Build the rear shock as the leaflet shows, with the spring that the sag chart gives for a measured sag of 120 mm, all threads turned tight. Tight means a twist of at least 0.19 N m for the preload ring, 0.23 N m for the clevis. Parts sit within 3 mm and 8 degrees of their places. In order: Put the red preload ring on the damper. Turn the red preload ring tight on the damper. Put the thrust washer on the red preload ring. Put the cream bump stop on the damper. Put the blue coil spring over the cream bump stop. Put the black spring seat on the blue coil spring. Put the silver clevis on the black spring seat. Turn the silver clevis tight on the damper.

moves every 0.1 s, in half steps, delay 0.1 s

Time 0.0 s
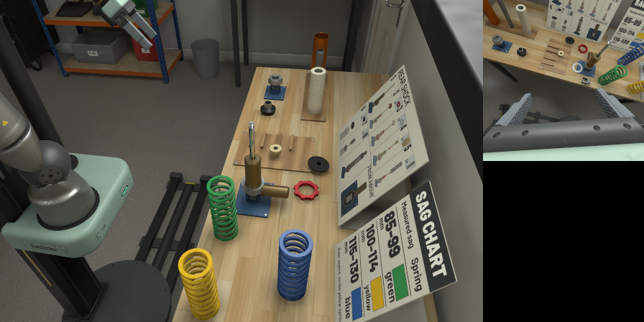C543 R438601472559580491512481403110e355555401

hold
R505506499500502500500
R515514495500504500500
R532528489502512501500
R548544482503520502500
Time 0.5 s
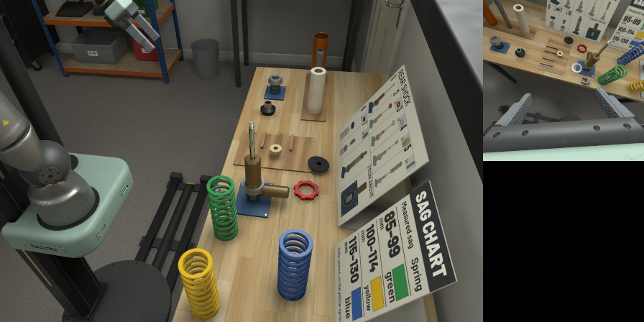C543 R441603472559580490509481402110e355555402

R565560478503526502500
R578570472502530501500
R583576471503532499500
R582576468504532498496
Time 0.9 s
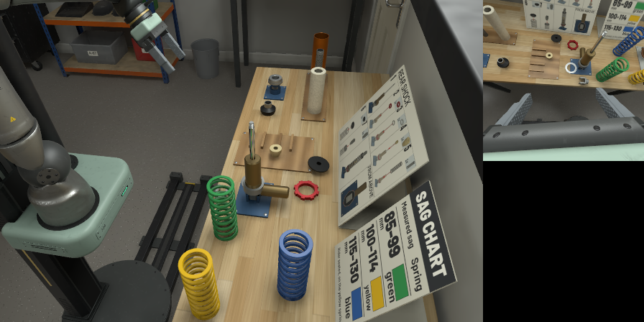C543 R456617466554581480489483402110e365553409

R582574468502532497500
R581574470501532498497
R583576471502532497500
R582574468501532494497
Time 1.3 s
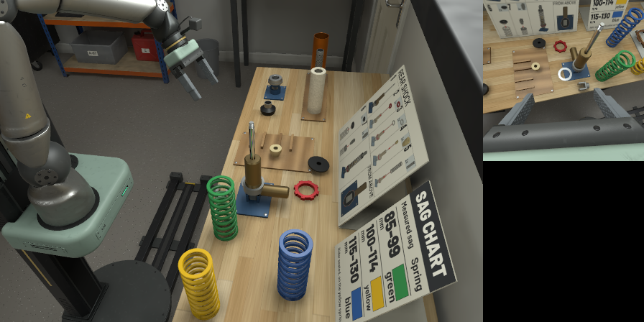C543 R474634459549581468465485408103e382553418

R582574468500530496500
R581574470501530494497
R581574470500532493500
R582574468498532492497
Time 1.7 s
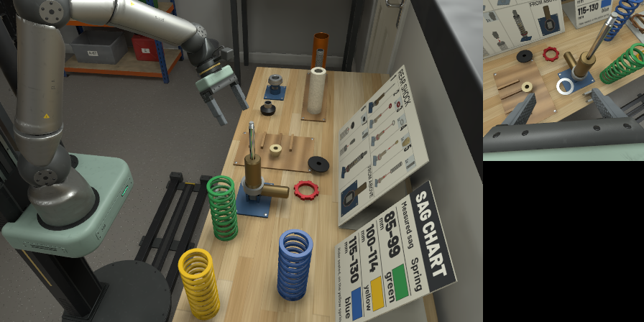C543 R493650452543579457443487419097e404559426

R584574469498530492500
R582574468499530490500
R581574467497530489500
R582572468497528489496
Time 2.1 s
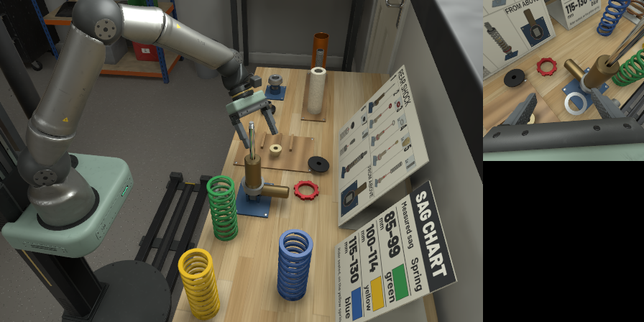C543 R511667445536576446424491436094e424571434

R582572468497528489500
R581572467496528488500
R575568468496526488500
R567558470497522489500
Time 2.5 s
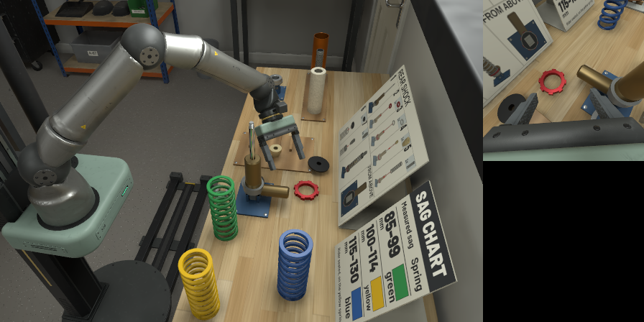C543 R529683437529572437411495454090e442589440

R551544477498516492500
R533528485499510495500
R516512493
hold
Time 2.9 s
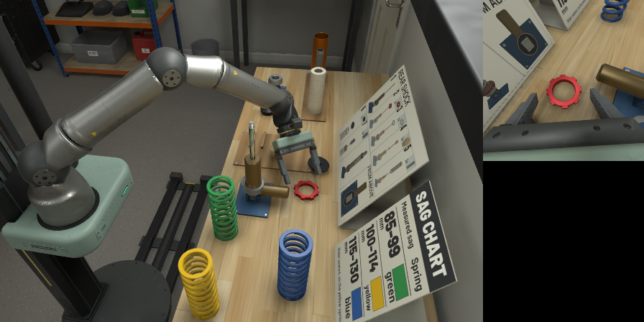C543 R538692432525570433406499465090e452604441

hold
hold
R500502500
R501506494
R504512486
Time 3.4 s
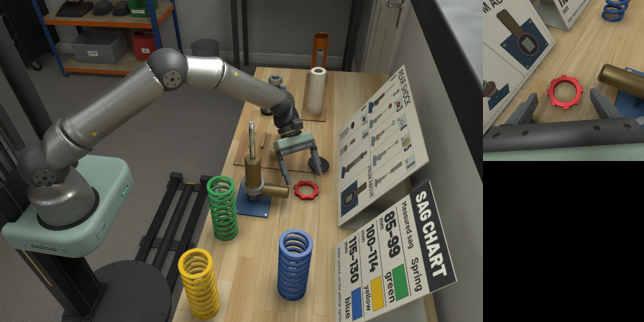C543 R539692432525570433407500464090e453605441

R506520478
R507524476
R505520480
R502512485
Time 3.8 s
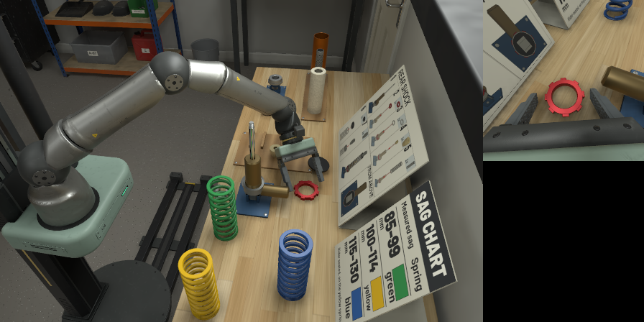C543 R540696428525570433407500464090e454607440

R501506494
hold
hold
hold
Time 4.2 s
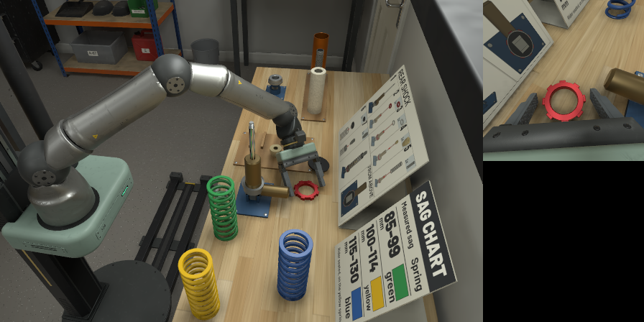C543 R540698426525570433407500465090e455607439

R500500500501500498470
hold
hold
hold
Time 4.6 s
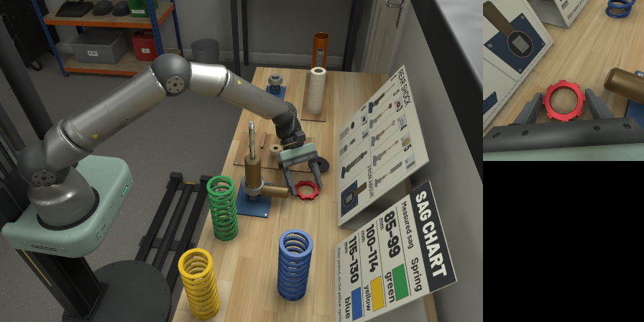C543 R540698426526570433407500465073e454607439

R500498500
R500488504500498500500
R499474509500494500500
R495452516502490501500
R490428520501486503500
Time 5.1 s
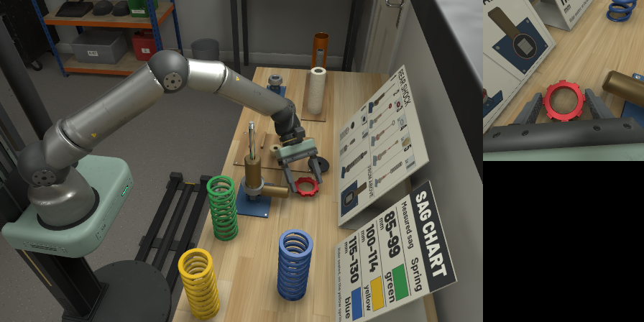C543 R540694428528570434408500461073e453605439

R479410523502482504500
R472400523503478502500
R467394520503476502500
R464394518502476501500
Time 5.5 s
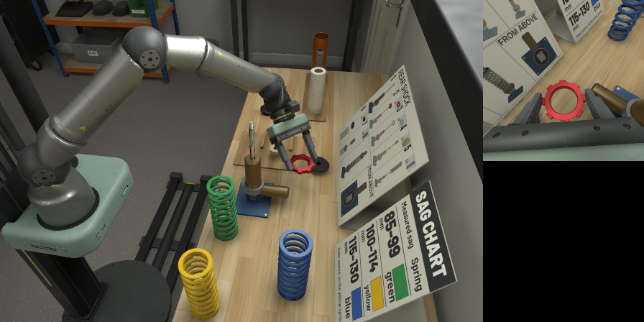C543 R535674433537572440415500448073e444589437

R463396515502474501500
R461394514502472501500
R458394507502472501500
R456398504500472500500
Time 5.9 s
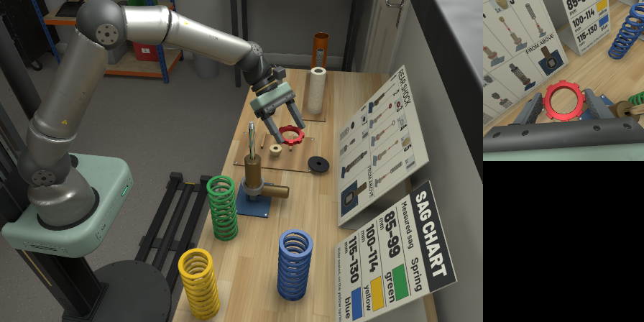C543 R527650436548572450428500431073e427572430

R453400497498468499500
R451404489498466499500
R446418474499468497500
R442440460499468497500
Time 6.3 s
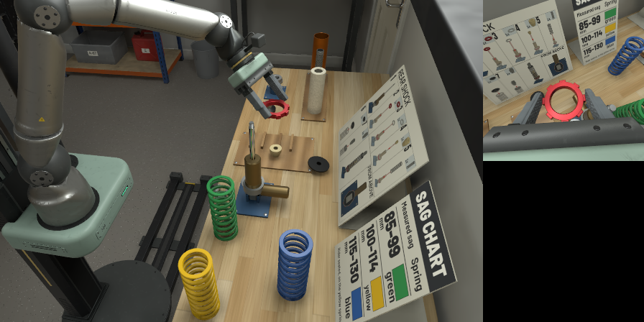C543 R516628434559571463447500415073e407559421

R443472452498474496500
R451498449498482496500
R467512462498490499500
R481512474500496500500
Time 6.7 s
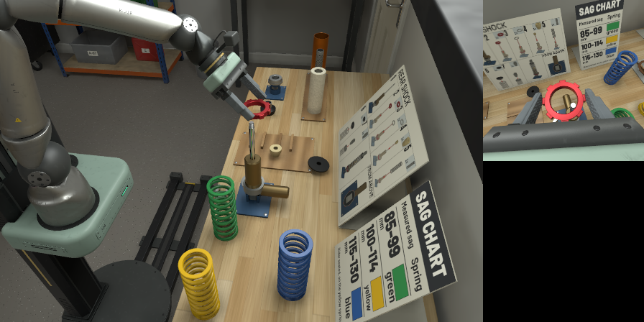C543 R504624424567569473463500407073e385553414

R493508489
R498502496
hold
hold
R500514500
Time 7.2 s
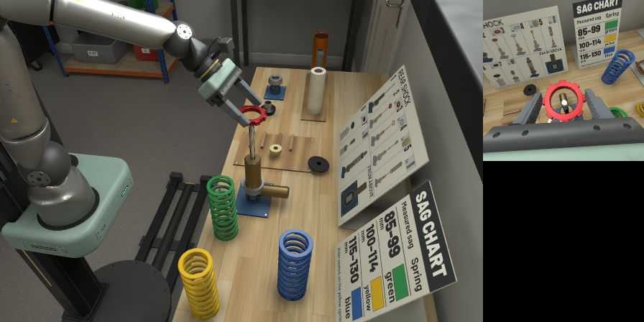C543 R503625422567569474464500407073e382553413

R502536501
R502566501
R500590500
R498602499
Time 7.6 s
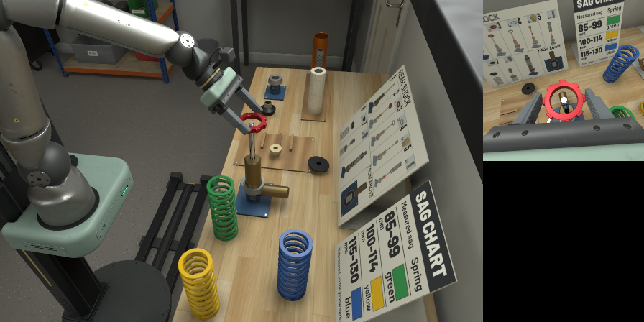C543 R503633422567569474463500407073e386553413

R498602499
R499592502
R499582502
R498586499
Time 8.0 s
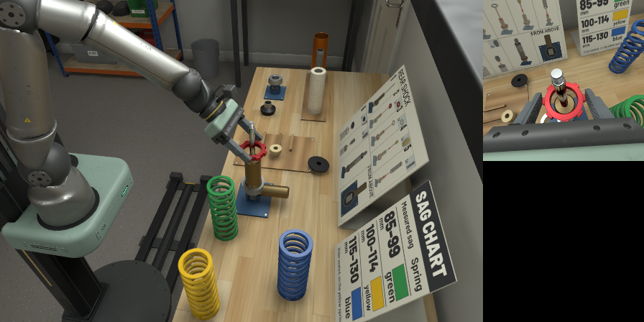C543 R503655422567569474464500407073e398556416

R498590499
R500580500
R500562500
R498538499
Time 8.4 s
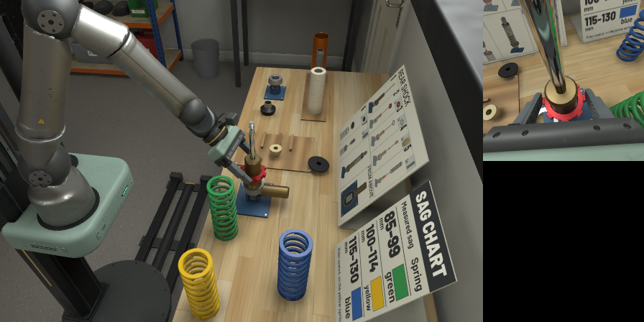C543 R503674422568569474464500407073e412561419

R500516500
R498506499
R498502499
hold
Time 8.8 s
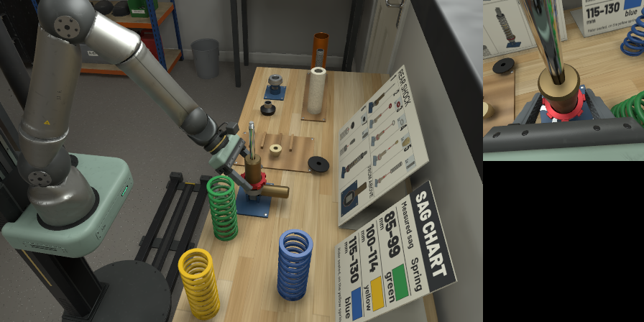C543 R503679422568569474464501407073e416563419

hold
R500500500500500500500
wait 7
R500500500500500500510
R500500500500500500506
hold
hold
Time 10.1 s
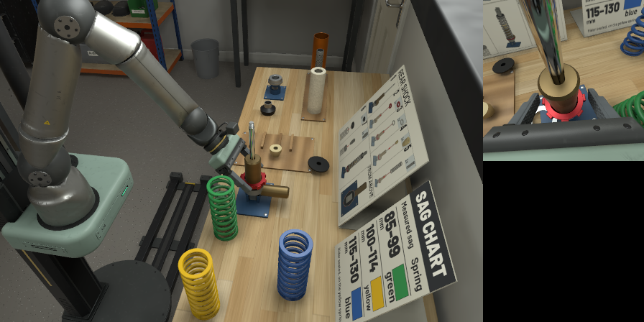C543 R503679422568569474464501407080e416563419

hold
hold
R498502499498500496500
R496506500495502490500
R493508500491502480500
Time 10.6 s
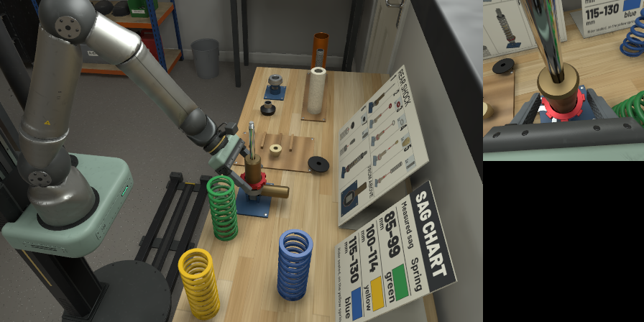C543 R503679422569567473464500407079e417563419

R492508502487500471500
R492506505487500467500
R494506506487500467500
R492506505488500469500
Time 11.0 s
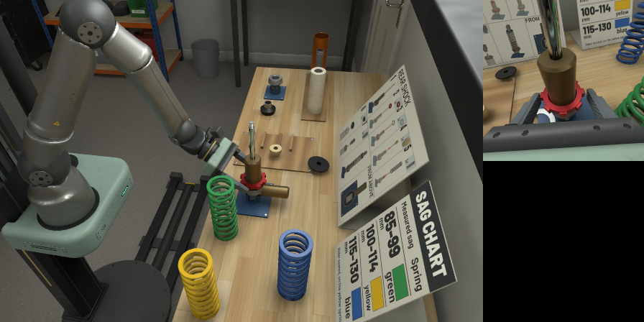C543 R501681423582548468463500407079e423568423

R493506503490500473500
R499502506493500484500
R501500505
hold
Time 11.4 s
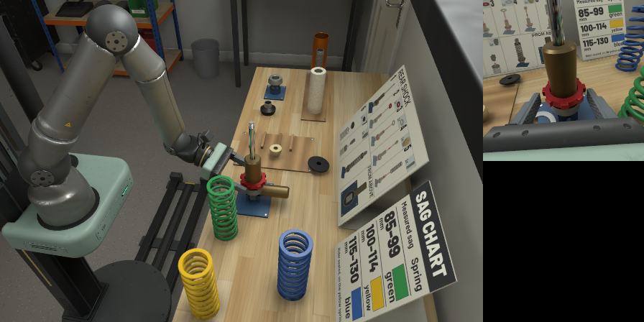C543 R500681424588533465463500407079e432575428

R501500503
hold
hold
R502500489
R509500477
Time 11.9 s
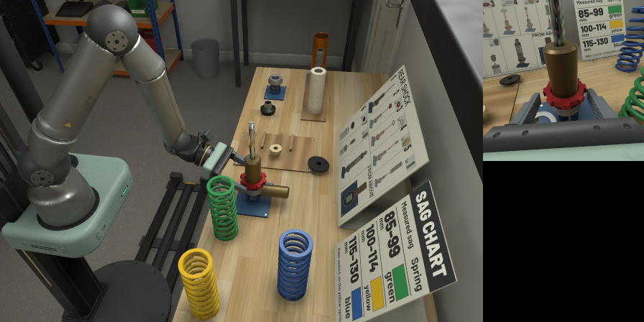C543 R500681424588533465463500407080e432575429

R540500468
R566500468
R553500483
R516500505
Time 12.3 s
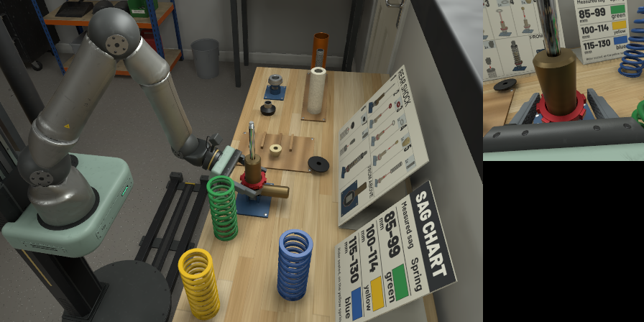C543 R508681419588533466464500407080e434576425

R468500525
R438500530
R447500510
R484500488
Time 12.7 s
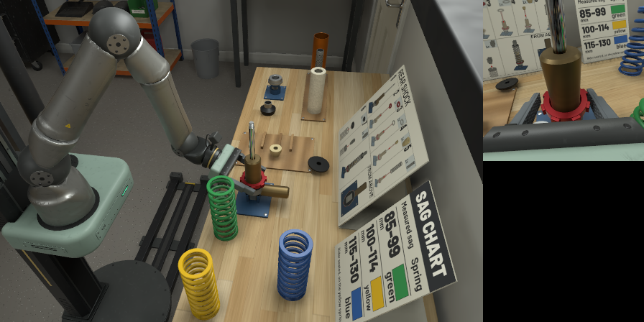C543 R504681423588533465463500407080e433575428

R531502472
R564500468
R554500481
R519500504
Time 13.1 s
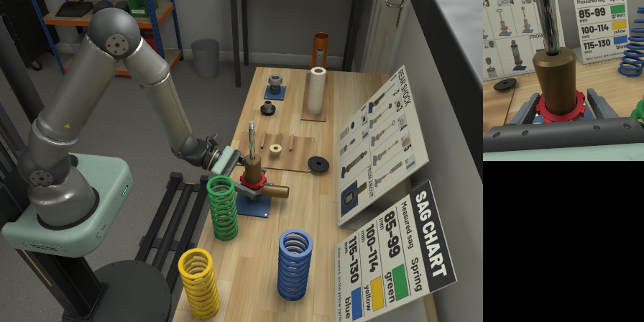C543 R508682419588533466464500407080e434576425

R469500524
R438500530
R446500512
R484502488
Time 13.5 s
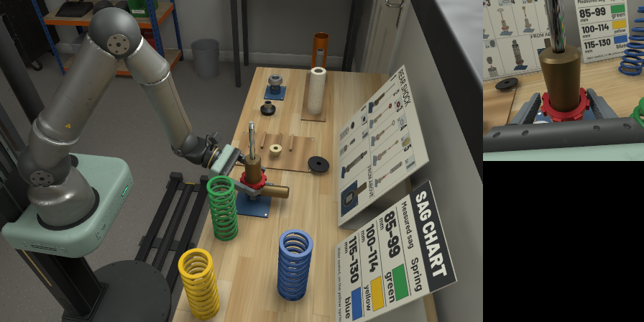C543 R504681423588533465463500407079e433575428

R534500471
R565500469
R554500481
R517500506
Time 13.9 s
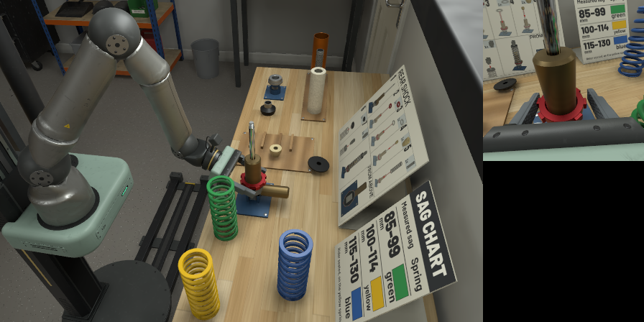C543 R508682419588533466464500407080e434576426

R469500524
R439500528
R446500512
R482502487
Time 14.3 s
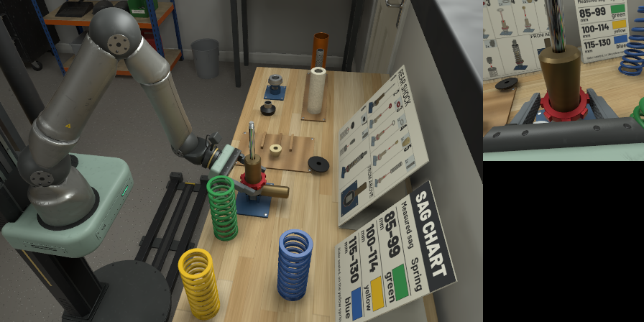C543 R504682423588533465463500407079e433575428

R534500471
R566500468
R555500482
R517500506
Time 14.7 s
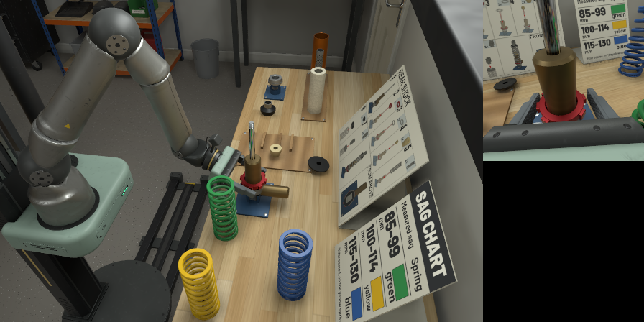C543 R508682419588533466464500407081e434576426

R468500525
R436500529
R447500510
R484500488
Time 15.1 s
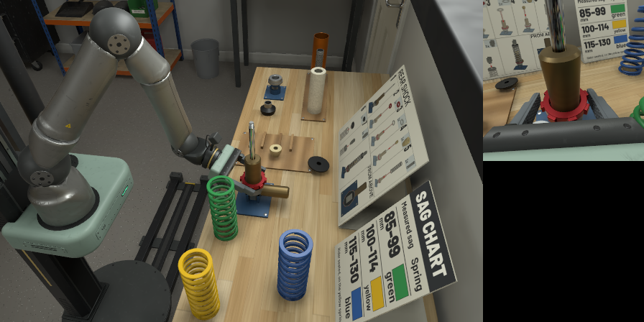C543 R504682423588533465463500407080e433575428

R534500471
R565500467
R554500481
R517500506
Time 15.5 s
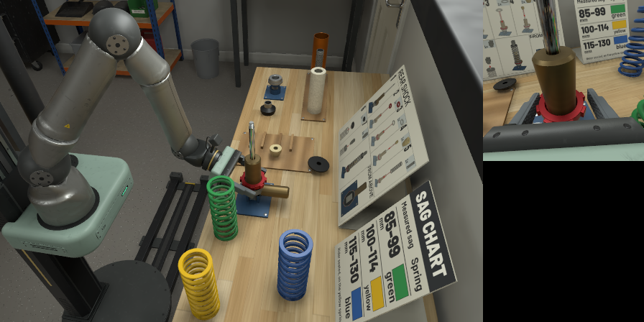C543 R508682419588533466464500407081e434576426

R469500524
R439500528
R447500510
R484502488
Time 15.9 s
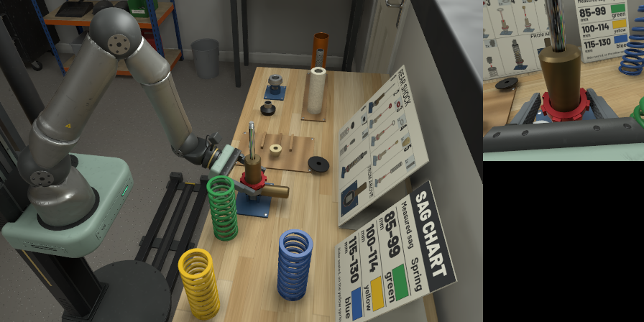C543 R504682423588533465463500407079e433575428

R534500471
R565500469
R554500481
R517500506
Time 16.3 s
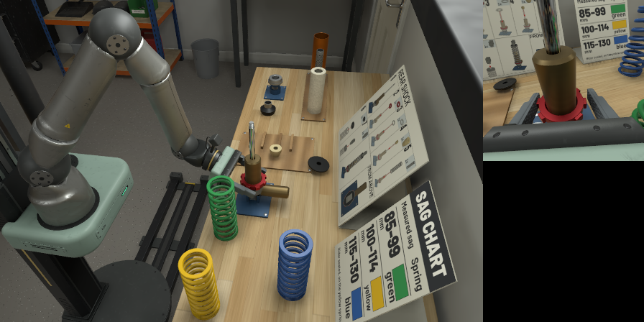C543 R508682419588533466464500407080e434576426

R466500526
R428500534
R443498524
R481500508
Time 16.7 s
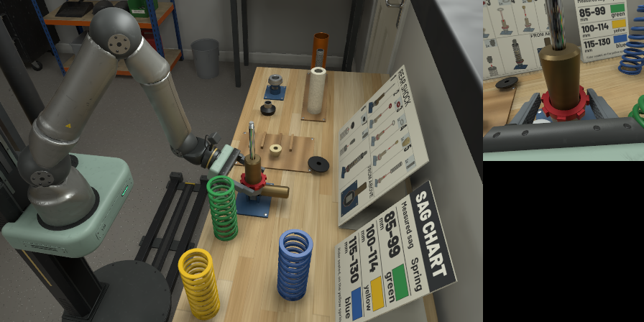C543 R503682423588533465463500407079e433575428

R500502500
hold
hold
hold
R503500488
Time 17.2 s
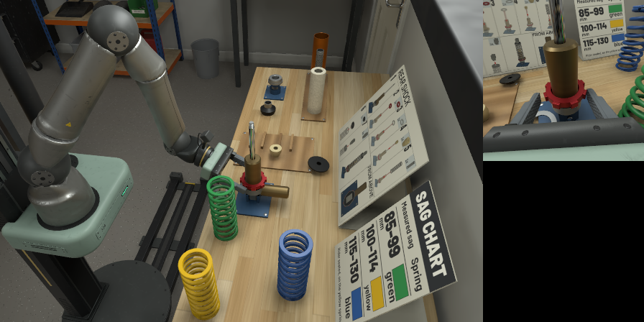C543 R500682424588533465463500407079e432575429

R510498476
R540498468
R566500468
R553500483
